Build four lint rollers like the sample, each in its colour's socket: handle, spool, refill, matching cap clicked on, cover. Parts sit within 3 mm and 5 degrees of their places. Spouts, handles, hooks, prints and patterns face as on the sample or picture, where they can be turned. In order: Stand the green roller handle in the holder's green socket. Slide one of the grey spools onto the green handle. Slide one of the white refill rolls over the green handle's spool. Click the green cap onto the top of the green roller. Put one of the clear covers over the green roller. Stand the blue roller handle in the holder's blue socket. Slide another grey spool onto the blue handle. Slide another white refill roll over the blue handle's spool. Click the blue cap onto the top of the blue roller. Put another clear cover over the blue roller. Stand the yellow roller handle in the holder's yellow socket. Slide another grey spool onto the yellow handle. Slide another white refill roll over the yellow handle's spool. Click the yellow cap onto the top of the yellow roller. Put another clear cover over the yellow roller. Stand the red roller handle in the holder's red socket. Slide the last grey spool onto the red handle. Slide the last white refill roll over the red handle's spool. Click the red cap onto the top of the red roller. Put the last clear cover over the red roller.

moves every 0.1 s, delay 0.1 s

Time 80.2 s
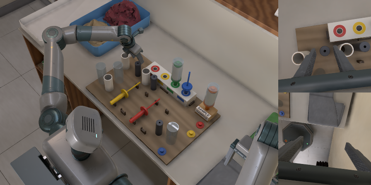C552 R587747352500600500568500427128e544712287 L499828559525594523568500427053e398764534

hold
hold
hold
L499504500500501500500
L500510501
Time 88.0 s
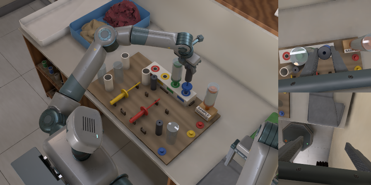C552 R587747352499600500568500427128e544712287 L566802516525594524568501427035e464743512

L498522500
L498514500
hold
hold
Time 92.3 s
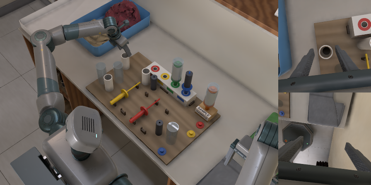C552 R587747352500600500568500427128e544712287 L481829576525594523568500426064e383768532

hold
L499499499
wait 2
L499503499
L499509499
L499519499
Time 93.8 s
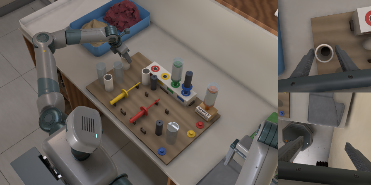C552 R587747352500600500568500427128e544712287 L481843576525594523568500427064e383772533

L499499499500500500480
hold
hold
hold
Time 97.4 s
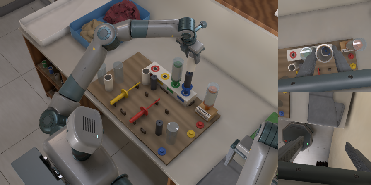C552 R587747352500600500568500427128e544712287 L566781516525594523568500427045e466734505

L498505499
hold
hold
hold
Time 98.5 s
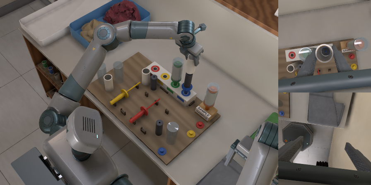C552 R587747352499600500568500427128e544712287 L566784516525594523568500427045e465735506

L498504500
L498509500
L498513500
L498513500
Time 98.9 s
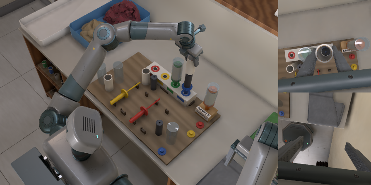C552 R587747352499600500568500427128e544712287 L566786516525594523568500427045e465736507

L498513500
L498513500
L498514500
L498514500
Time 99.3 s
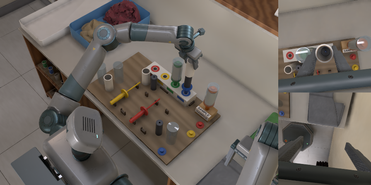C552 R587747352499600500568500427128e544712287 L566791516525594523568500427045e464738509

L499511500
L499506500
hold
hold
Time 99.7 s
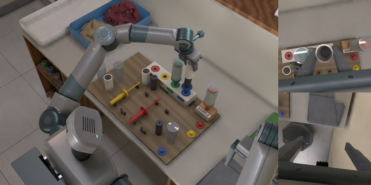C552 R587747352499600500568500427128e544712287 L566794516525594523568500427045e464739510

hold
L498500500500500500508
L499498500
L499493500
L500486500
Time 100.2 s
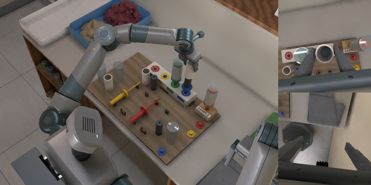C552 R587747352499600500568500427128e544712287 L566794516525594523568500427053e464739510

L500478501
L501472502e506489489
L500475502
L500481501
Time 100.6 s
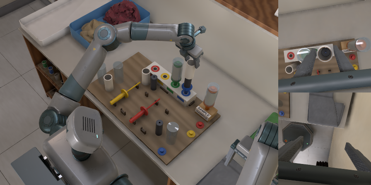C552 R587747352500600500568500427128e544712286 L566786516525594523568500427053e465737507

L499490501
L499495501
hold
hold
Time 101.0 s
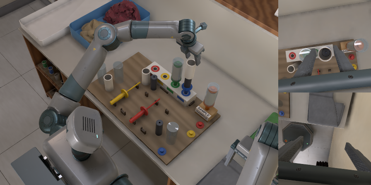C552 R587747352499600500568500427128e544712286 L567783517525594523568500427053e466735506

L498499500500500500484
hold
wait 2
L499500500
L499506500
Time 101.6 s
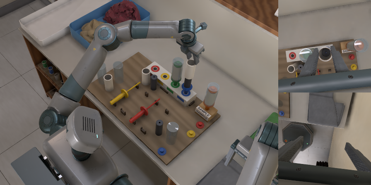C552 R587747352499600500568500427128e544712286 L567783517525594523568500427037e466735506

L498514500
L498528500
L498540500
L499546501
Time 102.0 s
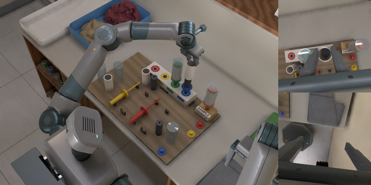C552 R587747352500600500568500427128e544712286 L567787517525594523568500427037e465737507

L499543501
L498533500
L498522499
L498512499
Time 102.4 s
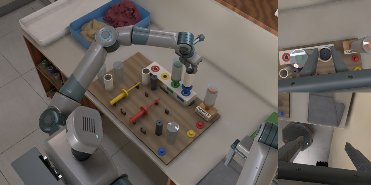C552 R587747352499600500568500427128e544712287 L567801517525594523568500427037e465743511

hold
L498502500
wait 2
L498494501
L498487500
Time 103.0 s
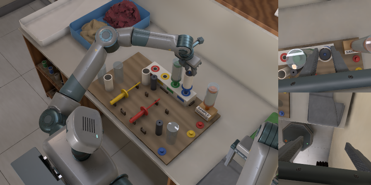C552 R587747352499600500568500427128e544712286 L567804517525594523568500427037e465744512

L496478495e500488493
L493475488
L487481473
L481491460
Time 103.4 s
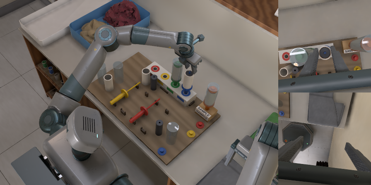C552 R587747352499600500568500427128e544712286 L566798515525594523568500427037e464740510

L476501450499499501500
L474506445
L473508443498500501500e496487494
L472509442
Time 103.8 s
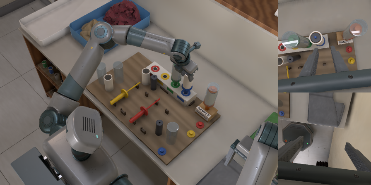C552 R587747352499600500568500427128e544712287 L559797499525594523568500427037e461735509

L472510442498500502500
L473510442
L473511442498500502500
L473513443e510490485
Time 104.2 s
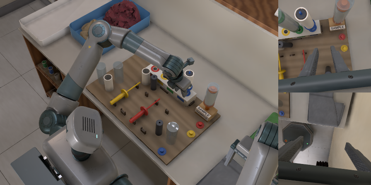C552 R587747352499600500568500427128e544712287 L550801478523595522568500427037e461731506

L473517444498500502500e512491484
L474521445e516493482
L475526448498500502500e519497482
L476531451e523501482
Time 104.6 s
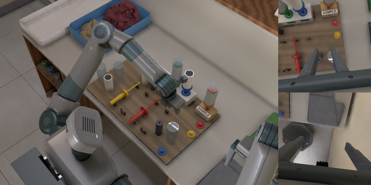C552 R587747352499600500568500427128e544712287 L541807457522595521568500427037e465727500

L478538455498500502500e526507482
L481545460e529512483
L485551468498500501500e531519485
L488554475498500501500e531524488
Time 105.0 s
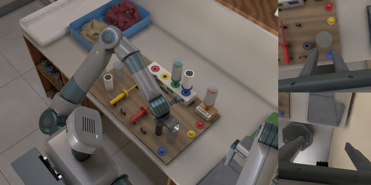C552 R587747352499600500568500427128e544712287 L534820440520596520569501427037e474728493

L491551484e528526492
L493545490e523526495
L496533495e516520498
L497522498
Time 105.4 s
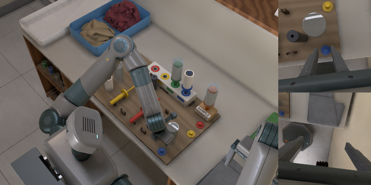C552 R587747352499600500568500427128e544712287 L531839433519596518569500427037e484736489

L499510499
L499504500
hold
hold
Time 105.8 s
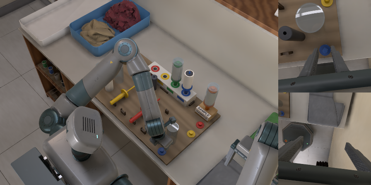C552 R587747352500600500568500427128e544712287 L530845433519596518569500427037e487740489

hold
hold
L498506500500501500500
L497514500
L497523500
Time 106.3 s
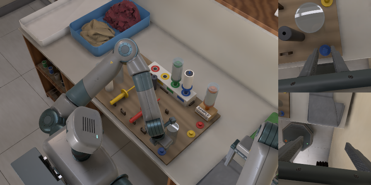C552 R587747352500600500568500427128e544712287 L530846433519596518568500427037e487740489

L498527500
L498524500
L498517500
L499508500
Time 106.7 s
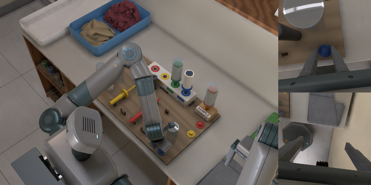C552 R587747352499600500568500427128e544712287 L530855433519597518568500427037e490746489

L499503500
L499500500
hold
L499499500500500500463
hold
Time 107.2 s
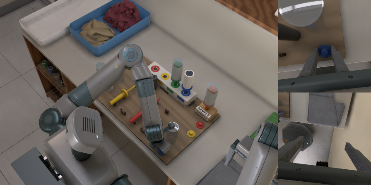C552 R587747352500600500568500427128e544712287 L530857433519597518568500427037e491748489

hold
hold
L499495500
L499489500e496491500
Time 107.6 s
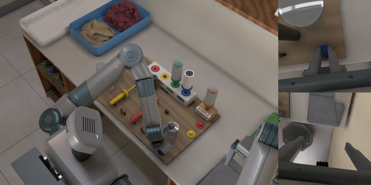C552 R587747352499600500568500427128e544712287 L530857433519597518568500427019e491748489

L499475500e490482501
L498460500e484473501
L498446501e478467503
L498438503e473464504
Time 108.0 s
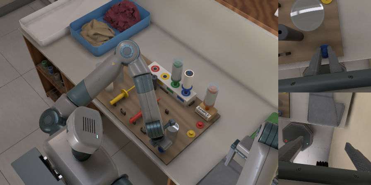C552 R587747352499600500568500427128e544712287 L530847433519597518568500427019e488743489

L496436509e468466509
L493437518e462470515
L491443529e457476522
L490450540e455484528
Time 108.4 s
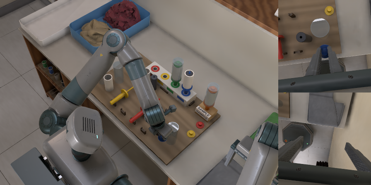C552 R587747352499600500568500427128e544712287 L529824437519597518568500426019e477730492

L496458549e457493530
L505465554e463501529
L515471556e473507525
L523476557e482509520
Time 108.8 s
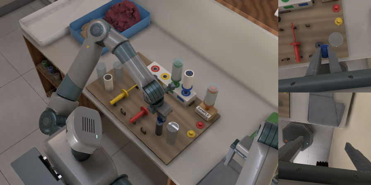C552 R587747352500600500568500427128e544712287 L528810455519597517568500426019e460726502

L528480557e490511515
L532483556e496512511
L533484555e502513508
L535484555e506512505
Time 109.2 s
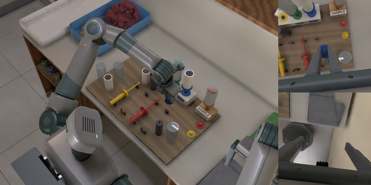C552 R587747352499600500568500427128e544712287 L539803475518597517568500426019e455730509

L535485555e510512503
L536485554e514512500
L535485554e518512497
L535485554e522512494
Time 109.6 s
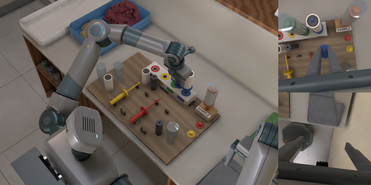C552 R587747352500600500568500427128e544712287 L552797495518597517568500426019e458734510

L533488550e524512492
L528492543
L521498531501500499500
L512505518
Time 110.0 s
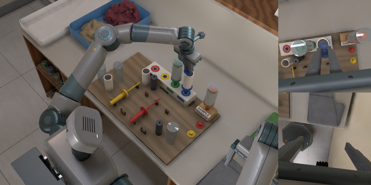C552 R587747352500600500568500427128e544712286 L563794512518597517568500427019e465738508

L505507507
L500505502
hold
hold
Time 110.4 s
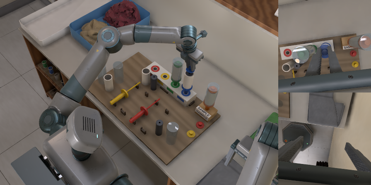C552 R587747352499600500568500427128e544712286 L566796516519597518568500427019e468741508

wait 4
L499499499
hold
hold
hold
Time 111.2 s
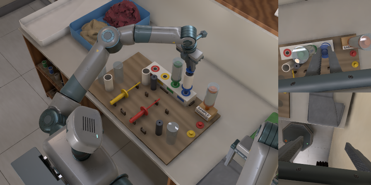C552 R587747352499600500568500427128e544712286 L566796515519597517568500426019e468741508

hold
L498501501
L497503501
L497505501
L497506500
